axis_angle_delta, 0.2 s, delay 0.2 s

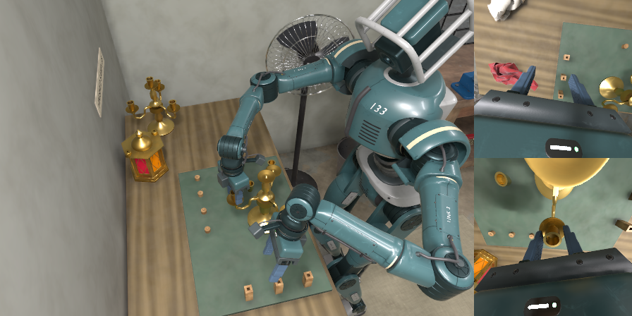R 522 35 177, -1 0 -100, -29 96 0, 39. L 498 335 273, 31 8 -95, -11 -99 -11, 66. Base. Camera 652 745 1081, -14 -69 -72, -97 23 -3

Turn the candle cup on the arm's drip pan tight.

right position: 0.0 0.0 0.0; rotation: 0.02 0.01 1.00 16.9
left position: 0.0 0.0 0.0
